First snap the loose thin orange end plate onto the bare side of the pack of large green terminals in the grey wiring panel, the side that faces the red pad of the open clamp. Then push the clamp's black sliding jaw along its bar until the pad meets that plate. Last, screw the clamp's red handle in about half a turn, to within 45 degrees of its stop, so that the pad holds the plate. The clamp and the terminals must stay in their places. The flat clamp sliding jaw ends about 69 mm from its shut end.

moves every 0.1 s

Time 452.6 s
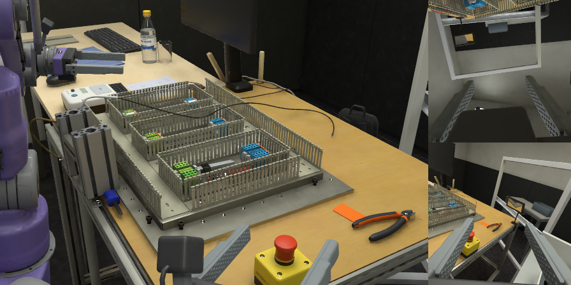C527 R519574343549507587587483453080e405533338 L449581508599507512488498599080e419532418

hold
L509501497505503502500
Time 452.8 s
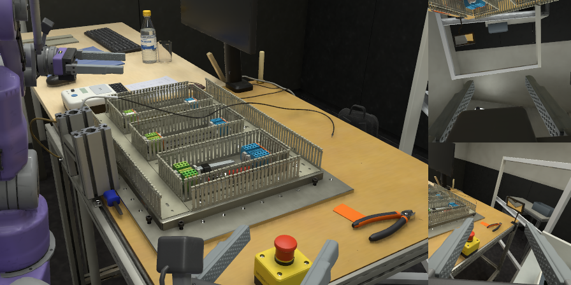C527 R519574343549507587587483453080e405533338 L449581508599507512488497599080e419532418

L522502494513508506500
L535505489521514510500
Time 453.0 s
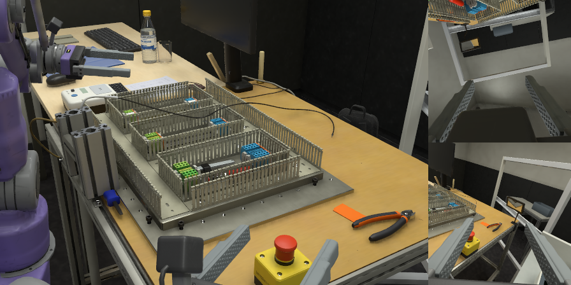C527 R519574343549507587587483453080e405533338 L453581507599510508494488599080e419532416

L545508485528519512500
L549510483531522512500
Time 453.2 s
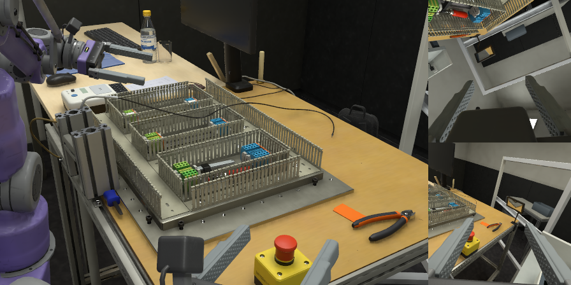C527 R519574343549507587587483453080e405533338 L466584503597521494514463592080e417532414

L549511483532524511500
L549510483533525509500
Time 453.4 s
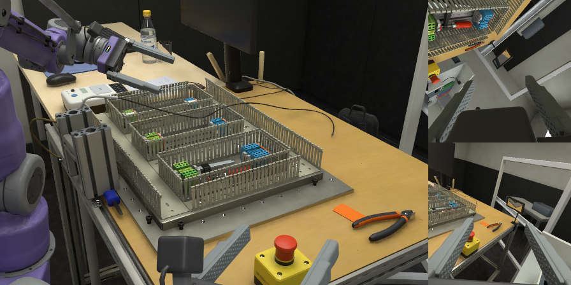C527 R519574343549507587587483453080e405533338 L476586499593532482533445576080e414532414

L548508483533526507500
L548507483532527506500
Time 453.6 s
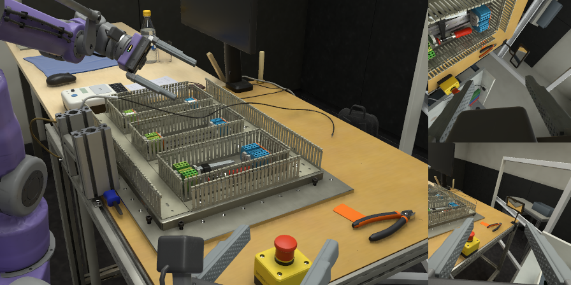C527 R519574343549507587587483453080e405533338 L487588495587542473550431553080e411531416

L548505483532528506500
L548503483532529504500
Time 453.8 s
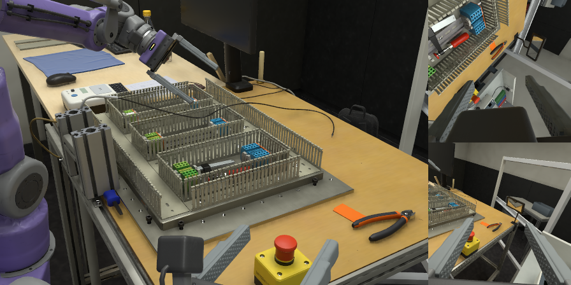C527 R519574343549507587587483453080e405533338 L497589492578553467561424523080e410530419

L547501482531530503500
L547500482530531502500
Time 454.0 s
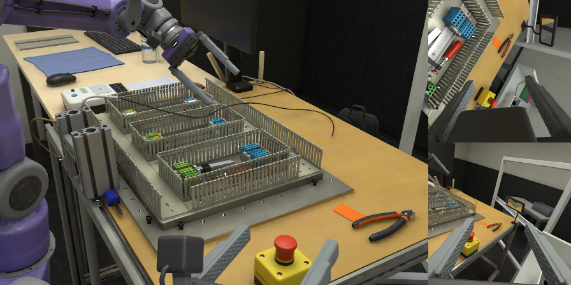C527 R519574343549507587587483453080e405533338 L508589488569563463564424491080e410529423

L547501481529533502500
L546503481528534501500
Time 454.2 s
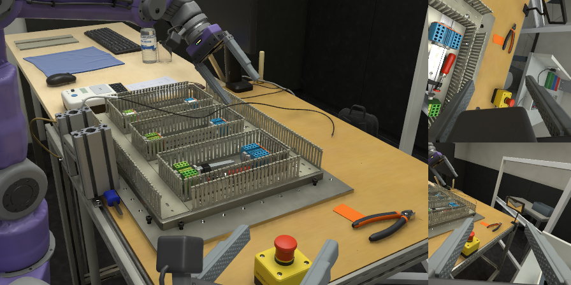C527 R519574343549507587587483453080e405533338 L518589483558572461559431459080e413529429

L545505482526535501500
L545510482525536501500
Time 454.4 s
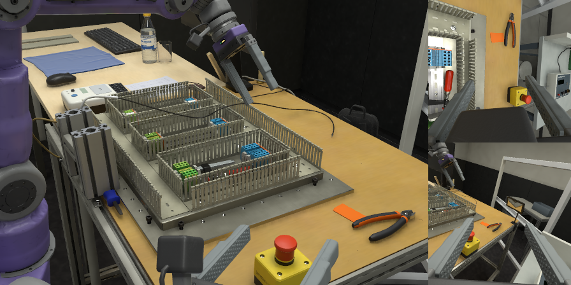C527 R519574343549507587587483453080e405533338 L528591480546580462545442432080e418530434

L545515482524536500500
L545521482523537500500
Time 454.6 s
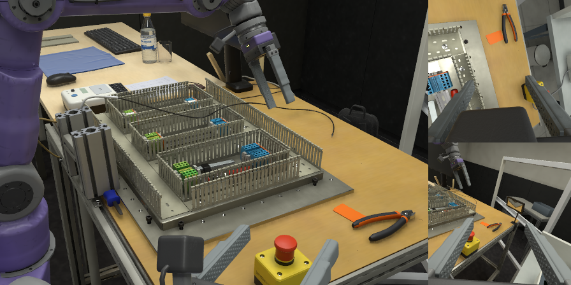C527 R519574343549507587587483453080e405533338 L537595476536587465523456413080e426532439

L544527483521537501500
L542533484519536502500
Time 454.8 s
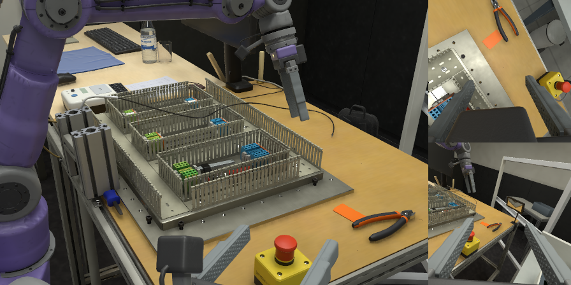C527 R519574343549507587587483453080e405533338 L547601472526592471498470405080e436535443

L540537485518535502500
L538540486516534502500
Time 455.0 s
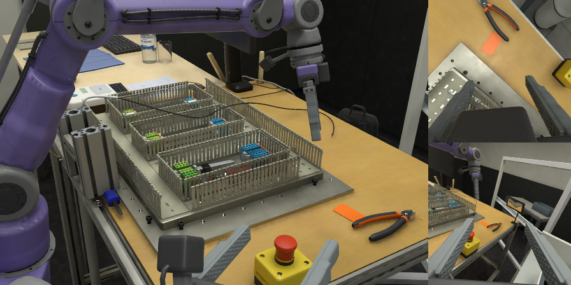C527 R519574343549507587587483453080e405533338 L556609469517596477472482405080e446540445

L536542486515533503500
L535543486515532504500
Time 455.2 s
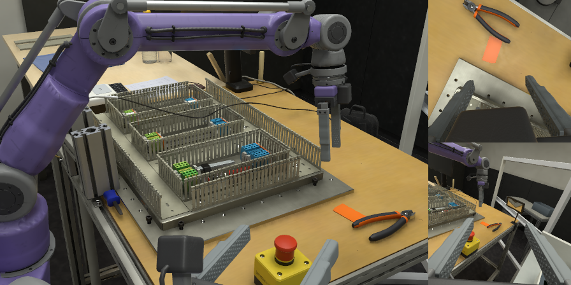C527 R519574343549507587587483453080e405533338 L563619466509598485450491414080e456547446

L534544486514531504500
L528538488512526504500
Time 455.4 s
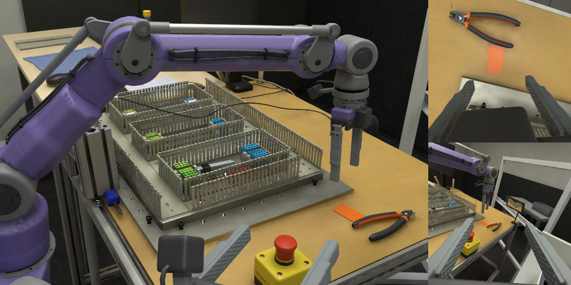C527 R519574343549507587587483453080e405533338 L571628463503600493432497427080e465556445

L520528491509519503500
L512515494505512502500
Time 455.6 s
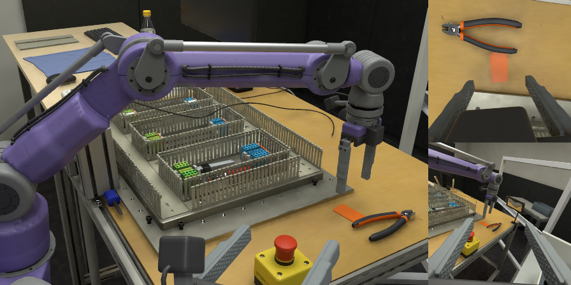C527 R519574343549507587587483453080e405533338 L574634461500600499423500436080e471562443

L504506498
hold
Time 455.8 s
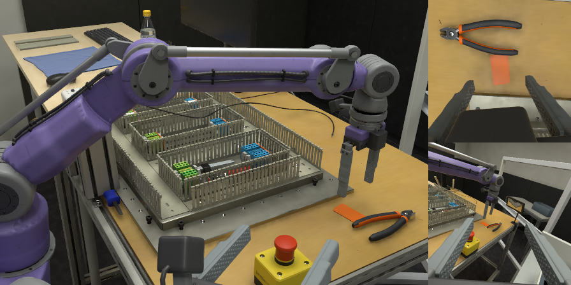C527 R519574343549507587587483453080e405533338 L575634461500600500422500438080e473564443

hold
L500502500500500500467
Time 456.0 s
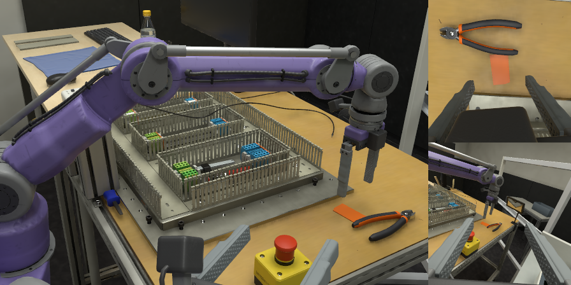C527 R519574343549507587587483453080e405533338 L575634461500600500422500438080e473564443

L500516500
L499531500
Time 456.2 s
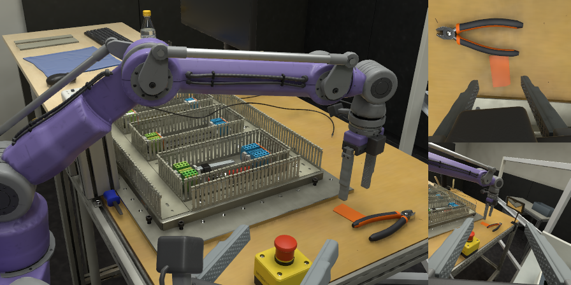C527 R519574343549507587587483453080e405533338 L575639461500600500422500438059e473564443

L499534500500499500500
L499527500
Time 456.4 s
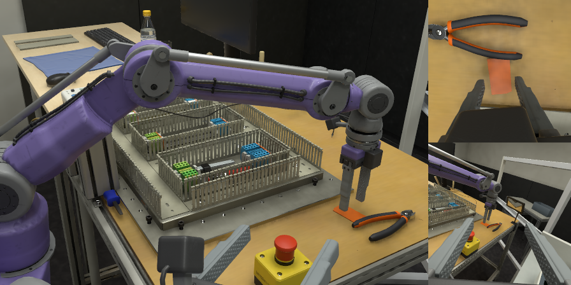C527 R519574343549507587587483453080e405533338 L575646461500600500422500437047e473565443

L500518500
L500511500
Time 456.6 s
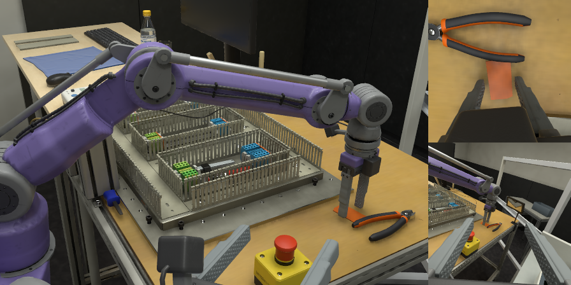C527 R519574343549507587587483453080e405533338 L575650461500600500422500437047e474566443

L500506500
L500504500
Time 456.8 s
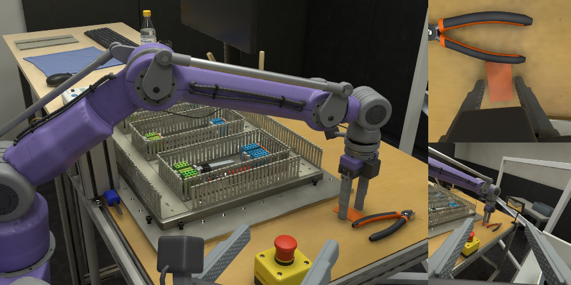C527 R519574343549507587587483453080e405533338 L575651461500600500422500437047e474567443

hold
hold
L500500500500500500497
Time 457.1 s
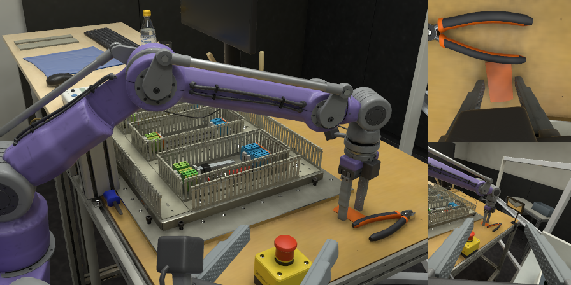C527 R519574343549507587587483453080e405533338 L575651461500600500422500437047e474567443

L500500500500500500497
hold
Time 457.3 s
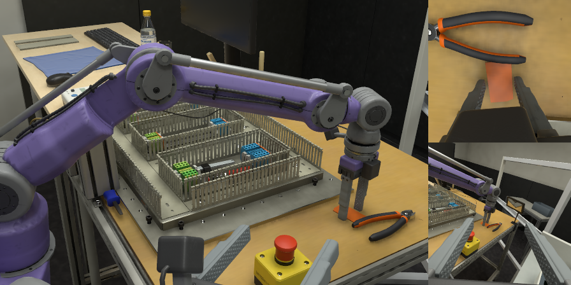C527 R519574343549507587587483453080e405533338 L575651461500600500422500437045e474567443

L500500500500500500497
L500500500500500500497
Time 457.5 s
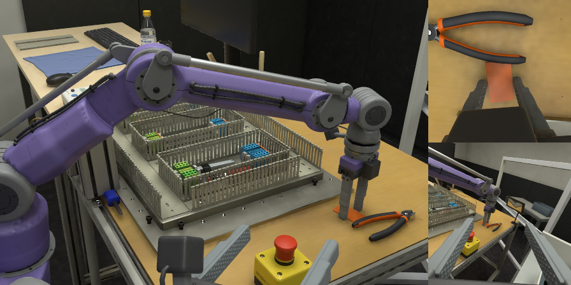C527 R519574343549507587587483453080e405533338 L575651461500600500422500437041e474567443

L500500500500500500497
L500500500500500500497
